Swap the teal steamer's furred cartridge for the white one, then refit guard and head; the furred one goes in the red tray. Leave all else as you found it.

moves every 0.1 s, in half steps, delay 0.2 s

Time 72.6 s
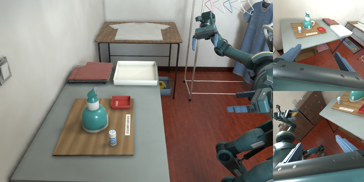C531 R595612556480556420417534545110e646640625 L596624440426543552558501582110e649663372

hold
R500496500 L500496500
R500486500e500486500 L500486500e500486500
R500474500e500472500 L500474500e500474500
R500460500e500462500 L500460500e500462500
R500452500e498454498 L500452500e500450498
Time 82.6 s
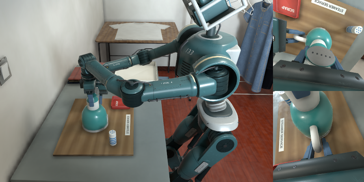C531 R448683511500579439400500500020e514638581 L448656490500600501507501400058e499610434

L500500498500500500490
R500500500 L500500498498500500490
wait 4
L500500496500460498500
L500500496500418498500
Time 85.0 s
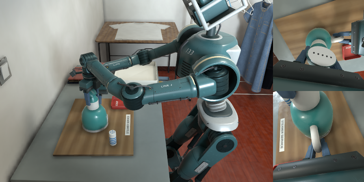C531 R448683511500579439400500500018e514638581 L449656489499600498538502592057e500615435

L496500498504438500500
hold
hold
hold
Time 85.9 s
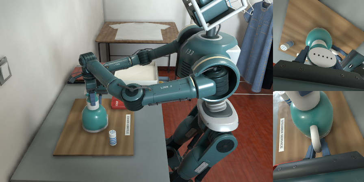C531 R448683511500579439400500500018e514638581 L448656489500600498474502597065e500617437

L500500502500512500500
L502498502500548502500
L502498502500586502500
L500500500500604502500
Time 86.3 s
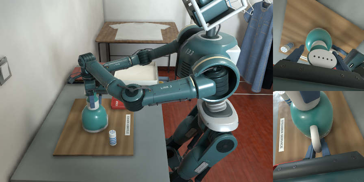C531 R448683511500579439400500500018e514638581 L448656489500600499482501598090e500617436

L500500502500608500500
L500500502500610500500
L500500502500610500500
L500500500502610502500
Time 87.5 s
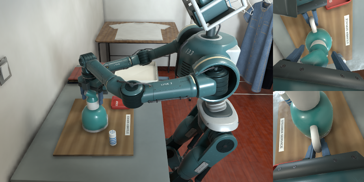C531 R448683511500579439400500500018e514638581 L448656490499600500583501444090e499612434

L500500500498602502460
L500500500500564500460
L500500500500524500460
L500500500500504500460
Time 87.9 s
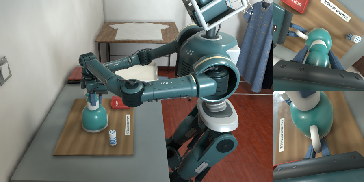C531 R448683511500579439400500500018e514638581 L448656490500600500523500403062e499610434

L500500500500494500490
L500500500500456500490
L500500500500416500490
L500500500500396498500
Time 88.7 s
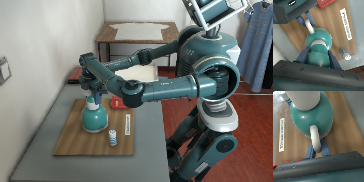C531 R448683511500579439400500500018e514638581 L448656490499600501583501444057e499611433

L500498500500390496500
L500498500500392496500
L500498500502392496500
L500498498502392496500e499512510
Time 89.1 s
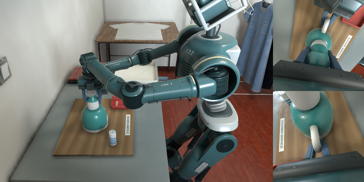C531 R448683511500579439400500500018e514638581 L448656490498600500598502520057e500612434

L500498500502392496500
L502498500502392496500
L502498500504390496500
L500498500504390496500
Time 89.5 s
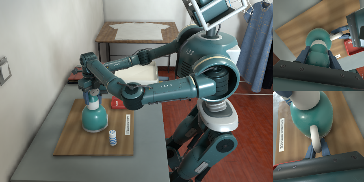C531 R448683511500579439400500500018e514638581 L448656490498600498556502583057e500615435

L500498500504398498500
L500498500504436498500
L500498500504476498500
hold
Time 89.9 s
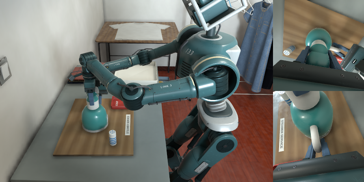C531 R448683511500579439400500500018e514638581 L448656490499600498485502599057e500616436

hold
hold
L500498500502500502533
L500498500502502502500
hold
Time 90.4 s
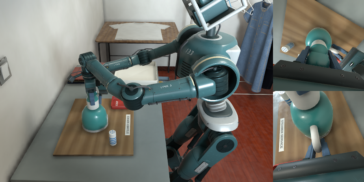C531 R448683511500579439400500500018e514638581 L448656490500600498480502598057e500616437

L500502500502504500500
L500502500502510498500
L502502500502546500500
L502500502500584502500
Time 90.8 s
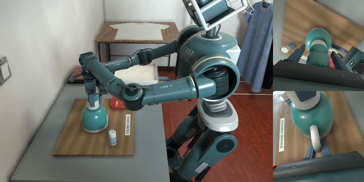C531 R448683511500579439400500500018e514638581 L448655489500600499483501599090e500616436

L500500502500604502500
L498498500500606500500
L500500500500606500500
L500500500500608502500
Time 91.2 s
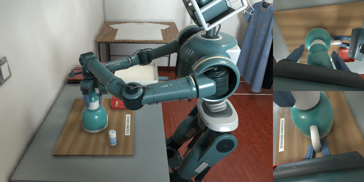C531 R448683511500579439400500500018e514638581 L448655490499600500541501591090e500615435

L500500500500608502500e500500498
L500500500500608502500
L500502502500608500500
L500500500502606500500
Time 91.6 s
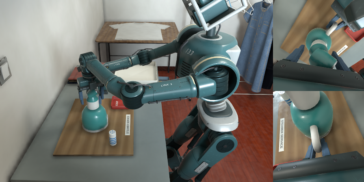C531 R448683511500579439400500500018e514638581 L448655489499600500593501536090e500613435

L500500500502606500500
L500500500500608502500
L500500502500608502500
L502498502500608502460
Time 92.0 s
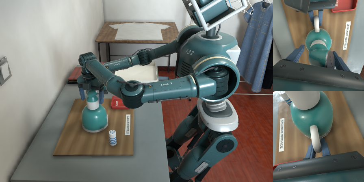C531 R448683511500579439400500500018e514638581 L448656490500600501592500460090e499612434

L500500500500606502460
L500500500500600500460
L500500500500564500460
L500500500500526500460
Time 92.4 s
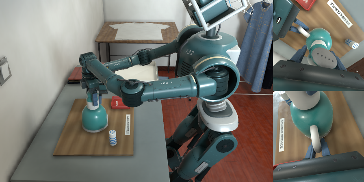C531 R448683511500579439400500500018e514638581 L448656490500600500537501407071e499610434

L500500502500504500460
L500500502500492500490
L500500502500456500490
L500500500500416500490
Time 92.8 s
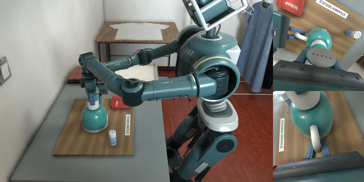C531 R448683511500579439400500500018e514638581 L449655490500600500519500402057e499609434

L500500500500396498500
L500500500500392498500e500512504
L500500500500392498500
L500498500500390498500
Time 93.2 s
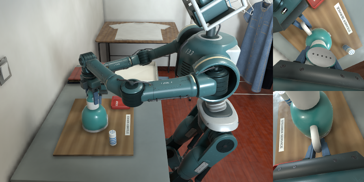C531 R448683511500579439400500500018e514638581 L448655490499600500570501429057e499610434

L500498500500390498500
L500498500500392498500
L500498500500392496500
L500498500502392496500
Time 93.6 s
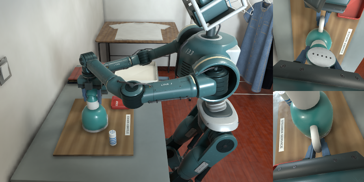C531 R448683511500579439400500500018e514638581 L448655490498600500600502500057e499612434

L500498500502392496500
L502498500502392496500e501514508
L502498500502392496500
L502498500502392496500
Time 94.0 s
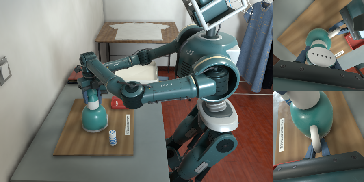C531 R448683511500579439400500500018e514638581 L448655490498600499571502571057e500613435

L502498500504390496500
L502498500504398498500
L502498500504436498500
L502498502504476498500
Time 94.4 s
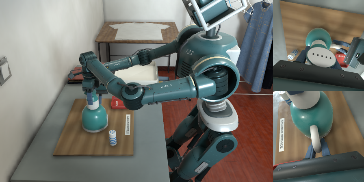C531 R448683511500579439400500500018e514638581 L448655490499600498500502600057e500615436

hold
L500498502504500500500
hold
hold
L502498500504502500533
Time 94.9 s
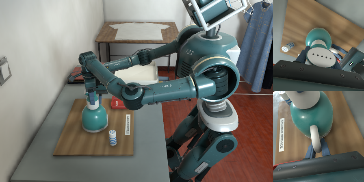C531 R448683511500579439400500500018e514638581 L448655489500600498480502598057e500616437

hold
L500500500502502500500
L498502502502504500500
L500502502500512500500
L500500500500546500500
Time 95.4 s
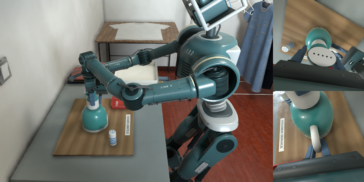C531 R448683511500579439400500500018e514638581 L449655489500600499481501598079e500616436

L500500500500584502500
L500500500502604502500
L500500500500608502500
L500500500500608500500
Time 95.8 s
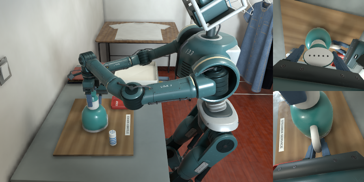C531 R448683511500579439400500500018e514638581 L448655490500600499513501599090e500615436

L500500500500608500500
L500500498502608502500
L500500498502610502500
L500500500500610502500
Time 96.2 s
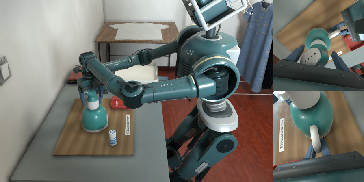C531 R448683511500579439400500500018e514638581 L448655490500600500580500561090e499613435

L500500502500608502500e500498500
L500500502500608500500
L500500500500608500500
L500498500500608502500
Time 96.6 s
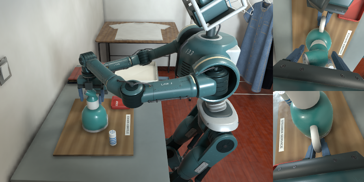C531 R448683511500579439400500500018e514638581 L448655490499600500599501486090e499611434

L500500500500608502460
L500500500500610502460
L500500500500602500460
L500500500500564500460
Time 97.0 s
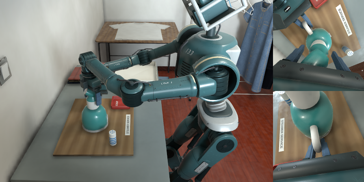C531 R448683511500579439400500500018e514638581 L448655490499600500560501420087e499610434

L500500500500524500460
L502500500500504500460
L500500502500494500490
L500500502500456500490
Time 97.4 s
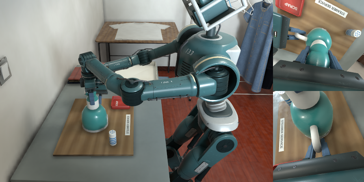C531 R448683511500579439400500500018e514638581 L448655490500600500515500401058e499609434

L500498502500416500490
L500498502500396498500
L500498502500392498500e502510502
L500498502500392498500
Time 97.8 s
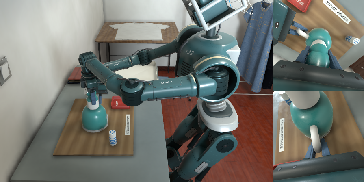C531 R448683511500579439400500500018e514638581 L448655490500600500544500410057e499609434

L500498500500392498500
L500498500500392498500
L500498500500390498500
L500498500502390496500
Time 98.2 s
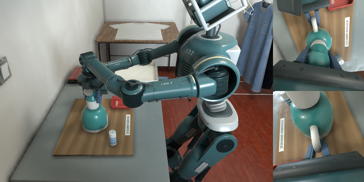C531 R448683511500579439400500500018e514638581 L448655490499600500594501467057e499611434

L500498500502392496500e501514508
L500498502502392496500
L500498500502392496500
L500498500502392496500
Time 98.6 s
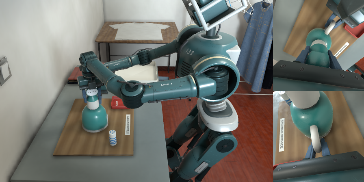C531 R448683511500579439400500500018e514638581 L448655490498600499590502544057e499613434

L500498500502392496500
L500498500504390498500
L500498500504398498500
L500498500504436498500
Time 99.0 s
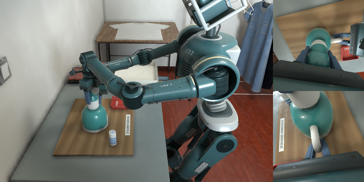C531 R448683511500579439400500500018e514638581 L448654490499600498532502595057e500614436

L500498500504476500500
hold
hold
L500498500504500500500
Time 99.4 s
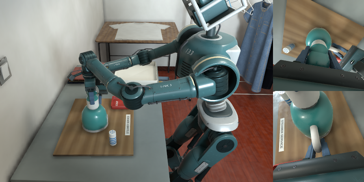C531 R448683511500579439400500500018e514638581 L449654490500600498484502599057e500615436

L500498500504500500533
hold
L500498500504502500500
L500500502502504500500
L500502502500512500500
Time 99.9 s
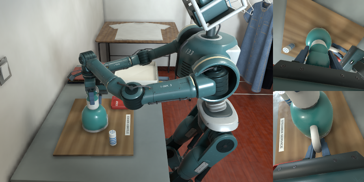C531 R448683511500579439400500500018e514638581 L448654489500600499484501599066e500615436

L500502502500546500500
L500500500500582500500
L500500500500602502500
L500500500502608502500
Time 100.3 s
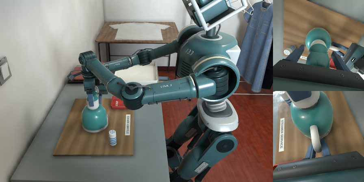C531 R448683511500579439400500500018e514638581 L448654490500600499499501600090e500615436

L500500500502608500500
L500500498500606500500
L500500500500606502500
L500500500500608502500e500498498
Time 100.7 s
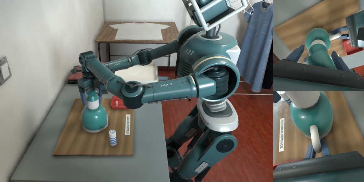C531 R448683511500579439400500500018e514638581 L448654490500600500568500573090e499613435

L500500502500608502500
L502500502500608500500
L500500500500608500500
L500500500500606502500
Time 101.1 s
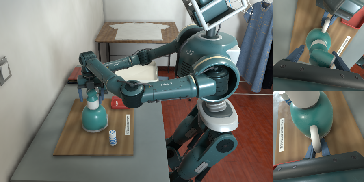C531 R448683511500579439400500500018e514638581 L448654490499600500600501504090e499612434

L500500500502606502500
L500500500502608500460
L500500500500608500460
L500500502500600502460
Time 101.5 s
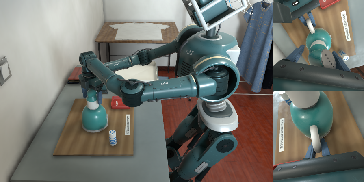C531 R448683511500579439400500500018e514638581 L449654490499600501574501433090e499610434

L500498500500564502460
L500500500500524500460
L500500500500504500460
L500500502500492500490
